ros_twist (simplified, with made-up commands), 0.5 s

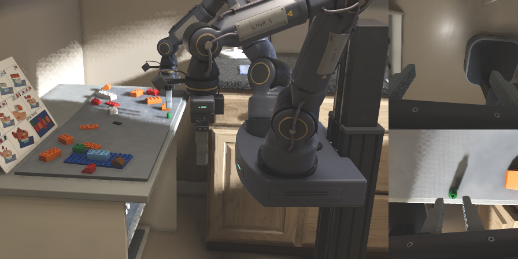R 396 -475 70, 0 0 -100, 0 -100 0, 26. L 301 390 242, 0 0 -100, 0 -100 0, 110. Base. Camera 337 1347 632, -2 -94 -34, -100 2 1

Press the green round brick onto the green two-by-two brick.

right_twist: {linear: {x: 0.000, y: 0.001, z: -0.040}, angular: {x: 0.00, y: 0.00, z: 0.00}}
right_gripper: {position: 0.026}
left_twist: {linear: {x: 0.000, y: 0.000, z: 0.000}, angular: {x: 0.00, y: 0.00, z: 0.00}}
left_gripper: {position: 0.110}
cmd_vel: {linear: {x: 0.000, y: 0.000}, angular: {z: 0.000}}
